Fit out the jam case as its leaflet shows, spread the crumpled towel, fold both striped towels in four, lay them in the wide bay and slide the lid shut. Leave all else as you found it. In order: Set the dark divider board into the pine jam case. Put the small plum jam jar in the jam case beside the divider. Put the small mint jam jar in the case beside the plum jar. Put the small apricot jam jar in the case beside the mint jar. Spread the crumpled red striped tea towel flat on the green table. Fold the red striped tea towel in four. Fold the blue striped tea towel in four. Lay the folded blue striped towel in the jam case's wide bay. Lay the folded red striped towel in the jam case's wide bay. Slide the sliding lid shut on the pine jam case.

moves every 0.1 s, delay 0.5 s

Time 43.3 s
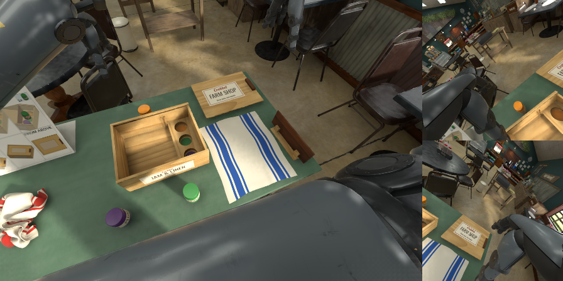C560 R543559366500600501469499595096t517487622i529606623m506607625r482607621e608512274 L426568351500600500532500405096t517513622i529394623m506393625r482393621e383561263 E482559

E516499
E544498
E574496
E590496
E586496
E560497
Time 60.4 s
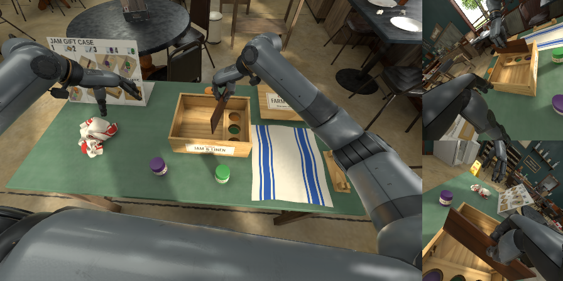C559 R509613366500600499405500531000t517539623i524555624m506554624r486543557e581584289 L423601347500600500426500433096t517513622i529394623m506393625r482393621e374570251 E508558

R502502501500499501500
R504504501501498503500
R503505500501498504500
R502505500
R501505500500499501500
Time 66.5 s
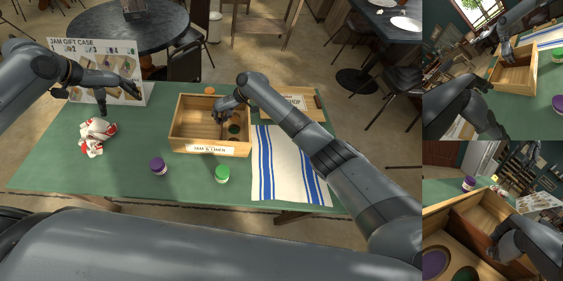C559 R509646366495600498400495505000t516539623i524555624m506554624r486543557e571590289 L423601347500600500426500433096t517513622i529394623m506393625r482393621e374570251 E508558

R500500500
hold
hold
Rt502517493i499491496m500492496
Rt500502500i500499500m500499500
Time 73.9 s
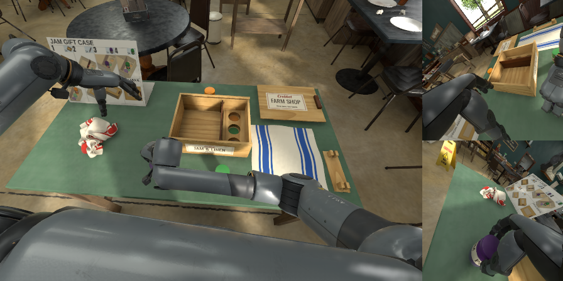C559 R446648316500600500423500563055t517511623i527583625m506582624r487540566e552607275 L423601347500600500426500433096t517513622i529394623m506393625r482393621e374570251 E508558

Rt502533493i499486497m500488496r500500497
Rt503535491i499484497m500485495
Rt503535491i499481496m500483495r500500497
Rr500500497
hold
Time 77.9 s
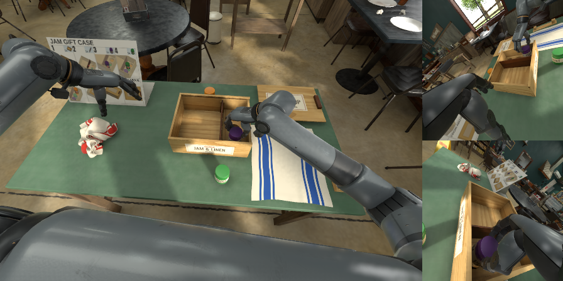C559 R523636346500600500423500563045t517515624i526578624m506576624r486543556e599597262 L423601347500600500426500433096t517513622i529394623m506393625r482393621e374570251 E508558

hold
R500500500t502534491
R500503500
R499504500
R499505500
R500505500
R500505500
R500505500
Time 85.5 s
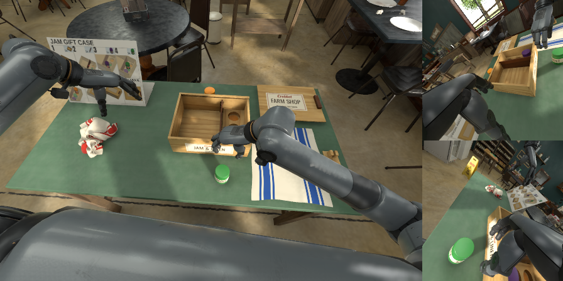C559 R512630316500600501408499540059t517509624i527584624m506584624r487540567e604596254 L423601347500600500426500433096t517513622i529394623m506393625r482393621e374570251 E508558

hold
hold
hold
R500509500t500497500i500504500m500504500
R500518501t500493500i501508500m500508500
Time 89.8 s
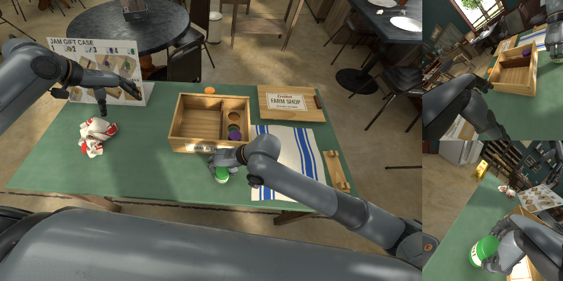C559 R509648308500600500406500533046t516514624i526578625m506576624r487541557e602601247 L423601347500600500426500433096t517513622i529394623m506393625r482393621e374570251 E508558

R513467547500512500500
R515483557500517500500
R516494561500518500500
R517498562500517499500
R517500562500516499500
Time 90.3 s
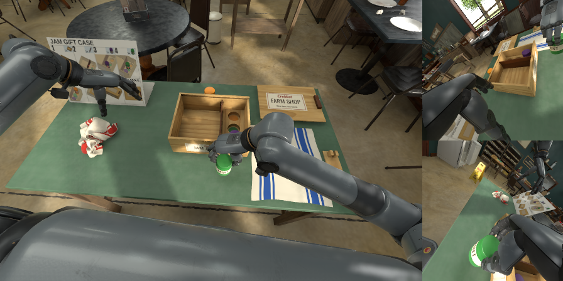C559 R510625311500600500406500535046t516514624i526578625m506576624r487542557e605595255 L423601347500600500426500433096t517513622i529394623m506393625r482393621e374570251 E508558

R517500560501516500500
R515503553501515500500
R512508543501512500500
R507518525501507500500
R503527509
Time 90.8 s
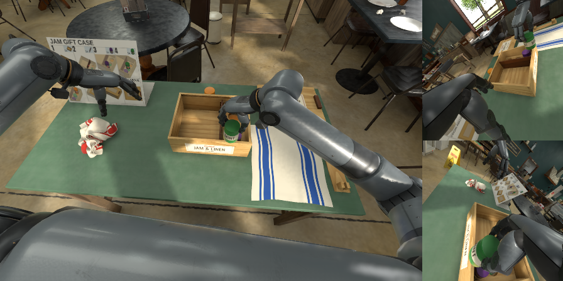C559 R517616340500600499419501559046t516514624i526578625m506576624r486542557e601591268 L423601347500600500426500433096t517513622i529394623m506393625r482393621e374570251 E508558

R500532500
R500531498
R500528499
R500523499
R500513500
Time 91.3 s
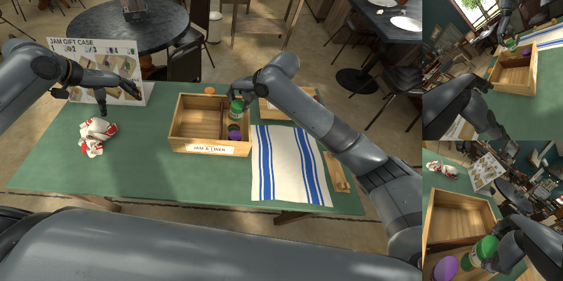C559 R524619364499600499435501576046t516514624i526578625m506576624r486542557e593589277 L423601347500600500426500433096t517513622i529394623m506393625r482393621e374570250 E508558

hold
hold
Rt505535490m500483495r500501500
hold
hold
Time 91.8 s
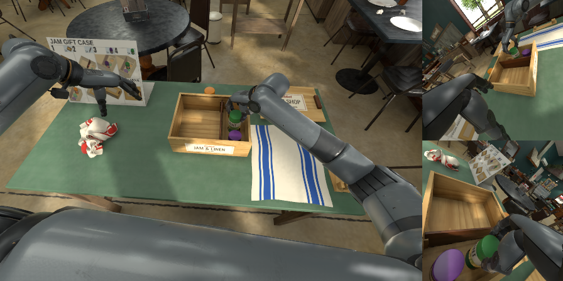C559 R524635365500600499435500576046t516514624i526578625m506576624r486542557e591594274 L423601347500600500426500433096t517513622i529394623m506393625r482393621e374570251 E508558

R500500500t503535491
R500503500
R500504500
R501505500
R501504501
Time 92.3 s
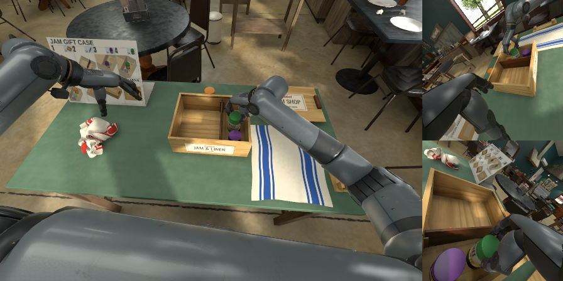C559 R524636365500600500435500576046t517514624i526578625m506576624r486543557e591595273 L423601347500600500426500433096t517513622i529394623m506393625r482393621e374570251 E508558

R500505500
R500504500
R500505500
R500505500
R500505499
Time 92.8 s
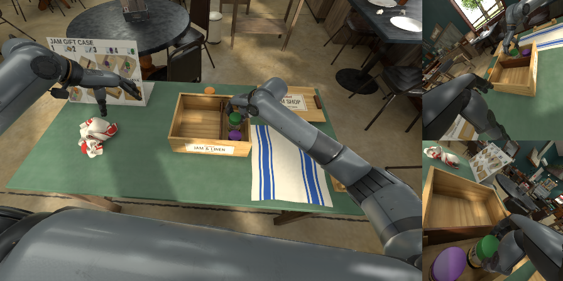C559 R525638365500600499435500576046t517514624i526578625m506576624r486543557e591595273 L423601347500600500426500433096t517513622i529394623m506393625r482393621e374570251 E508558

R500504500
R500504500
R500505499
R500505499
R500505500
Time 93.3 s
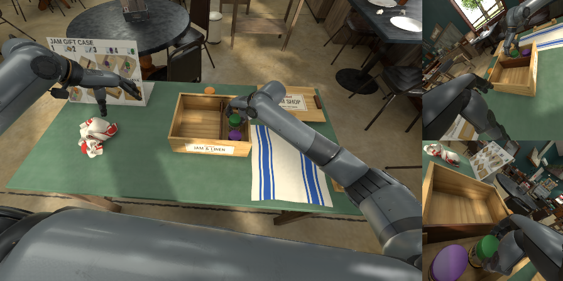C559 R525642365500600499435500576046t517514624i526578625m506576624r486543557e590596273 L423601347500600500426500433096t517513622i529394623m506393625r482393621e374570251 E508558

R500505500
R500505499
R500505499
R500505499
R500499500
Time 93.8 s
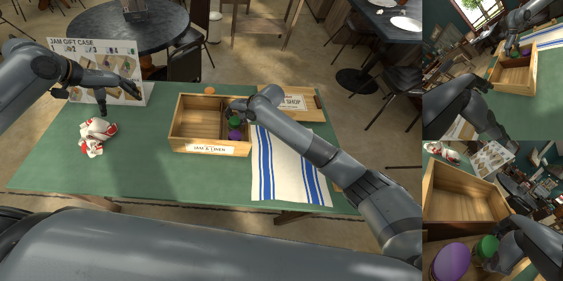C559 R525645365500600499435500576046t517514624i526578625m506576624r486543557e589597272 L423601347500600500426500433096t517513622i529394623m506393625r482393621e374570251 E508558

hold
R500500501500500500500
hold
hold
Rt502520497i499490499m500490498
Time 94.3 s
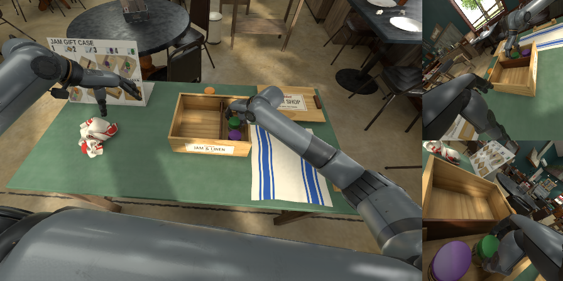C559 R525646366499600500435499576046t516514624i526578625m506576624r486543557e589597273 L423601347500600500426500433096t517513622i529394623m506393625r482393621e374570251 E508558

Rt500502500i500499500m500499500
Rt500499500i500501500m500501500
Rt500499500i500502500m500502500
Rt500499500i500502500m500502500
Rt500499500i500503500m500503500
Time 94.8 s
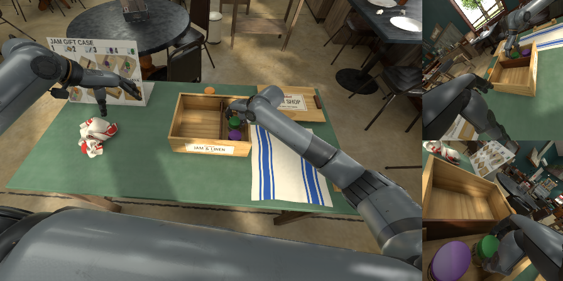C559 R525646366500600500435500576046t516514624i526578625m506576624r486543557e589597273 L423601347500600500426500433096t517513622i529394623m506393625r482393621e374570251 E508558

Rt501494500i501506500m500506500r500499503
Rt501496500i500504500r500499505
Rt501498500i500502500r500499505
Rt500502500r500499505
Rt500502500r500499505
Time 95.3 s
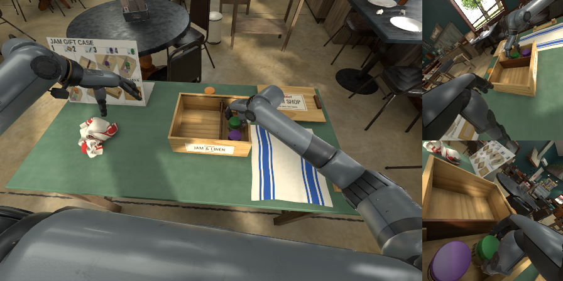C559 R525646366500600500435500576052t516511624i527580625m506578625r486543557e589597273 L423601347500600500426500433096t517513622i529394623m506393625r482393621e374570251 E508558

Rt500502500r500499504
R500500499r500499503
hold
R501495499
R501483500
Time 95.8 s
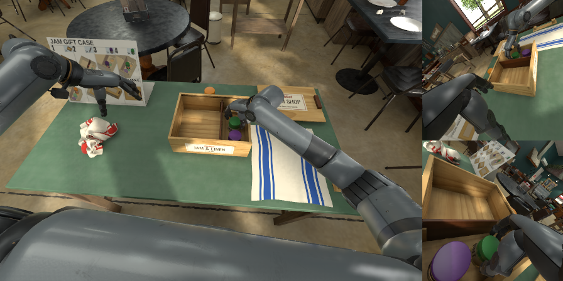C559 R525646366500600500435500576060t517508624i527584625m506584625r487542563e589597272 L423601347500600500426500433096t517513622i529394623m506393625r482393621e374570251 E508558

R500469504
R499459510500501500500
R498459523500504500500
R497470540500509500500
R496481549500511499500
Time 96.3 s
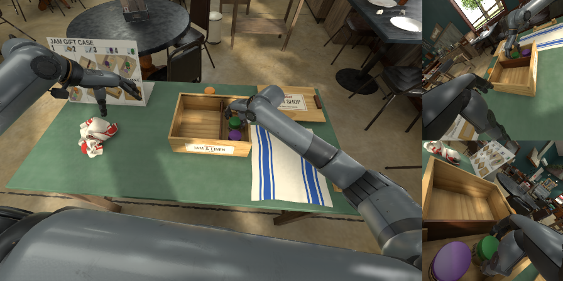C559 R525644365500600500435500576059t517509624i527584625m506584625r487540567e589597272 L423601347500600500426500433096t517513622i529394623m506393625r482393621e374570251 E508558

R495488547500510499500
R496492539501509500500
R497495528501506500500
R499497516501504500500
R500499507
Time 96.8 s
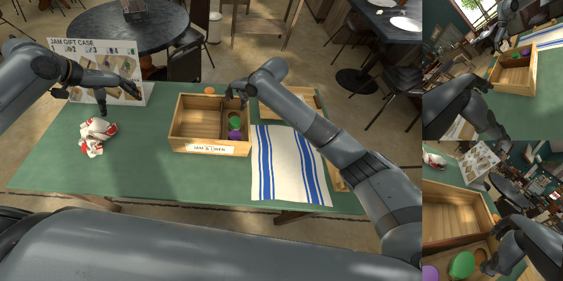C559 R524626378499600500442500581059t517509624i527584625m506584625r487540567e587590281 L423601347500600500426500433096t517513622i529394623m506393625r482393621e374570251 E508558

hold
hold
hold
hold
hold
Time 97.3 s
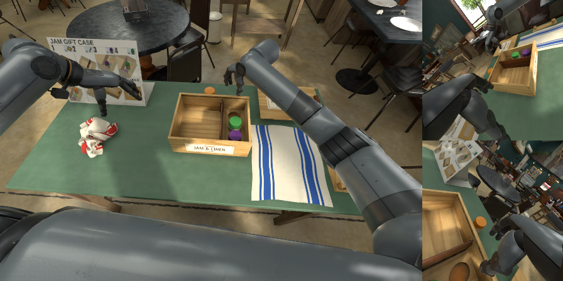C559 R522623394499600500452500588059t517509624i527584625m506584625r487540567e574583293 L423601347500600500426500433096t517513622i529394623m506393625r482393621e374570251 E508558

B508500509
B523501526
R499501503 L499501502 B537501544
R497504506 B543502550
B539502545
B527501531
hold
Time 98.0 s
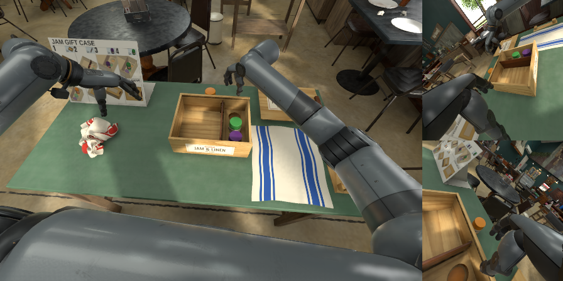C558 R522622394499600501452499588059t517509624i527584625m506584625r487540567e575583292 L423601348500600501426500433096t517513622i529394623m506393625r482393621e374570252 E508558

R503494491 L502495491
R504494490501500500500
R502496495
hold
hold
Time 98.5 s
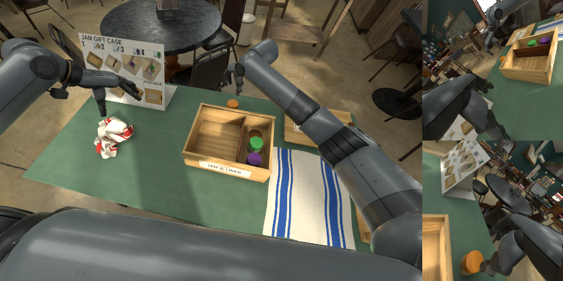C559 R522624393500600499452501588058t517509624i527584625m506584625r487540567e575583288 L423602346500600499426500433096t517513622i529394623m506393625r482393621e374570247 E508558

hold
hold
hold
hold
R500515501t500496500i500504500m500504500
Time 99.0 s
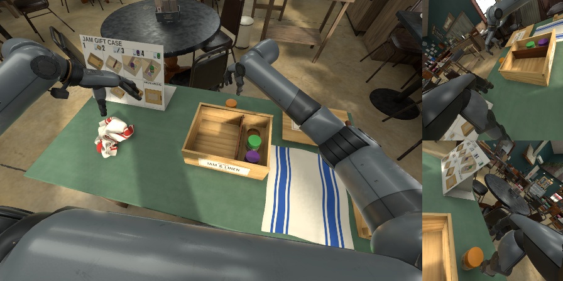C559 R522623394500600500452500588058t517509624i527584625m506584625r487540567e574583293 L423601347500600500426500433096t517513622i529394623m506393625r482393621e374570251 E508558

R500529502t500491500i501510500m500510500
R501531501t500491500
R501524499
R501513499
R500504500
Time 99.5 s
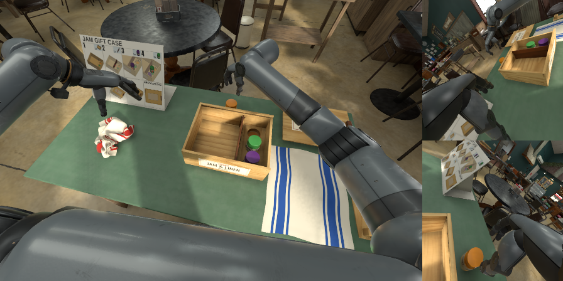C559 R522623394500600501452499588059t517509624i527584625m506584625r487540567e574583293 L423601347500600500426500433096t517513622i529394623m506393625r482393621e374570251 E508558

R499500500
hold
R500501500t500502500i500498500m500498500
R501509501t500505501
R501517501t500501500
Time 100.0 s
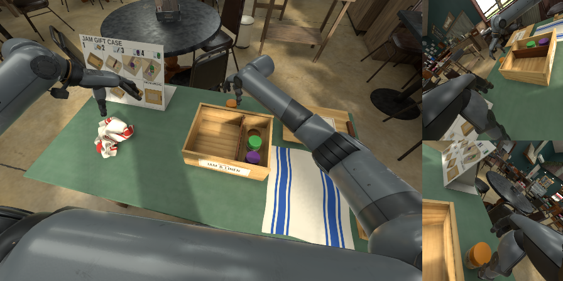C559 R523635394500600500452500588077t517500624i528594625m506594625r487540567e572587291 L423601347500600500426500433096t517513622i529394623m506393625r482393621e374570251 E508558

R501521501t500506500i500497500m500497499r500500499
R501520501t501512500i500494500m500494499r500500497
R500518500t500499500i500501500m500501500r500500501
R500515499i500502500r500500501
R501509500
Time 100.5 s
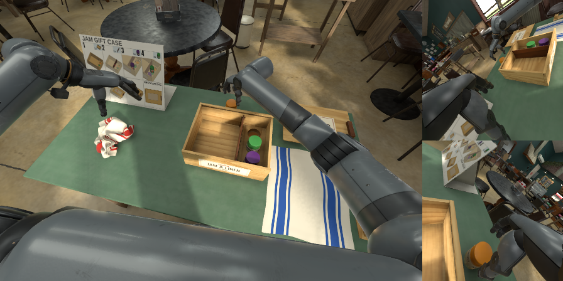C559 R523638394500600500452500588074t517502624i528592625m506592625r487540567e571587291 L423601347500600500426500433096t517513622i529394623m506393625r482393621e374570251 E508558

Rm500501500
hold
hold
hold
hold
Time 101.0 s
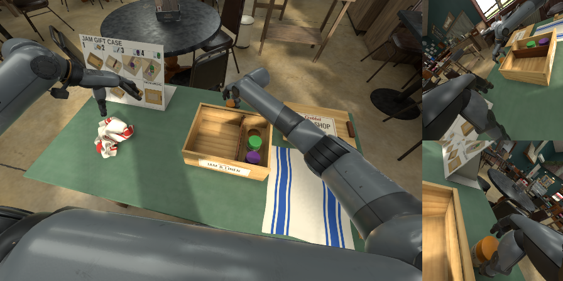C559 R523647394500600500452500588071t517504624i528591625m506592625r487540567e568589291 L423601347500600500426500433096t517513622i529394623m506393625r482393621e374570251 E508558

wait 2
Rt500502499i500495500m500495500
hold
Rt500503500m500495500
Rt500505500i500495500m500495500
Rt500506500i500495500m500495500
Ri500495500m500495500
Rt500505500i500495500m500495500
Rt500505500i500495500m500495500
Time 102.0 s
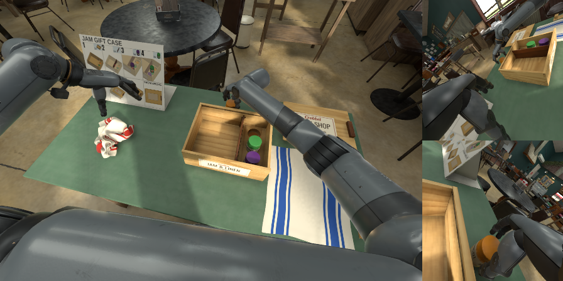C559 R523647395500600500452500588067t517504623i527587625m506588624r487540567e567589291 L423601347500600500426500433096t517513622i529394623m506393625r482393621e374570251 E508558

Rt500505500i500495500m500495500
Rt500499500i500495500m500495500
Rt500501500i500499500m500499500
Rt501513499i500494499m500495499r500500499
Rt502528496i499489498m500490497r500500497
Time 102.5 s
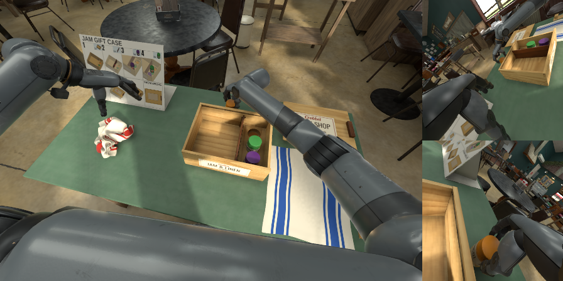C559 R523647395500600500452500588054t517511623i527581625m506581625r487540567e567589291 L423601347500600500426500433096t517513622i529394623m506393625r482393621e374570251 E508558

Rt503536492i499484497m500485495
Ri499484497m500485495r500500497
Rt503535491i498481496m500482495r500500497
Rr500500497
Rr500500497
hold
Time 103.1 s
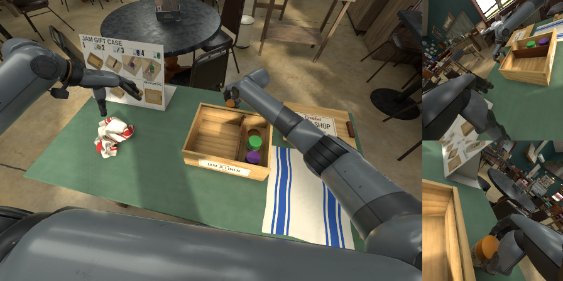C559 R523647395500600500452500588048t517513624i526577625m506577625r487540566e567589291 L423601347500600500426500433096t517513622i529394623m506393625r482393621e374570251 E508558

R500492500t505534491r500501497
R500478500
R501461500
R502447499r500501498
R505442492500498500500
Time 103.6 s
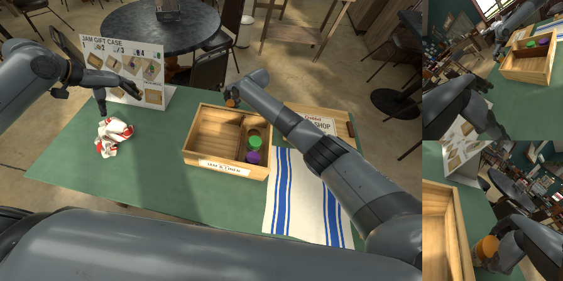C559 R523647395500600500452500588046t515514624i526577625m506577624r487540561e567589291 L423601347500600500426500433096t517513622i529394623m506393625r482393621e374570251 E508558

R513445480500494500500e532490494
R522458466499488500500e542495484
R530475455499481500500e546500474
R535490448499477501500e546503467
R536496446499477501500
